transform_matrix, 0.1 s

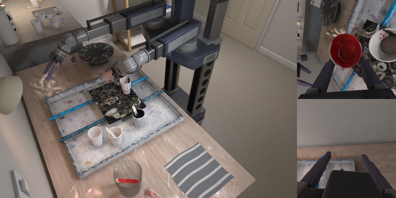R 848 -94 218, 76 8 -64, -5 -98 -18, 80. L 537 95 210, 13 -73 -68, -44 57 -70, 55. Camera 870 977 957, -39 -58 -72, -83 56 0
right matrix: 0.645 -0.054 0.762 0.848 -0.171 -0.982 0.076 -0.094 0.745 -0.179 -0.643 0.218; gripper: 0.080
left matrix: -0.887 -0.443 0.131 0.537 -0.390 0.567 -0.726 0.095 0.247 -0.695 -0.675 0.210; gripper: 0.055

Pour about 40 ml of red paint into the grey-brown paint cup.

left matrix: -0.889 -0.439 0.131 0.535 -0.386 0.562 -0.732 0.096 0.248 -0.701 -0.669 0.212; gripper: 0.053
